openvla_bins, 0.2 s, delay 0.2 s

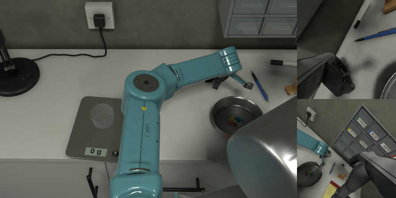R 354 -90 735, 1 63 78, 2 -78 63, 96, tips 15 -12 123, 21 106 124, 4 106 125. L 227 -58 1102, -16 57 80, -35 73 -59, 6, tips 18 -32 106, 18 -62 108, 6 -43 75. Camera 820, -1 -63 -78

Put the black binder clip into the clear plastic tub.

128 128 128 128 128 128 255 128 128 128 128 128 128 128 128 128 128 128 128 128 128 128 6 128 129 127 128 128 127 128 128 127
